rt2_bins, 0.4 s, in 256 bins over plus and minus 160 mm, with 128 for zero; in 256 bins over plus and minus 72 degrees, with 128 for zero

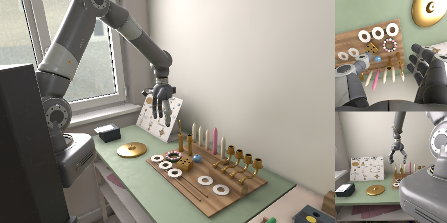R 538 -260 1007, 0 0 -100, 89 46 0, 97, tips 0 -61 176, 30 59 178, 0 59 178, -30 59 178. Base. Camera -497 -482 1405, 93 18 -33, 18 -98 -5

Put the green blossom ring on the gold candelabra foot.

0 129 126 119 128 128 128 92 128 128 128 128 128 128 128 128 128 128 128 128 128 128 128
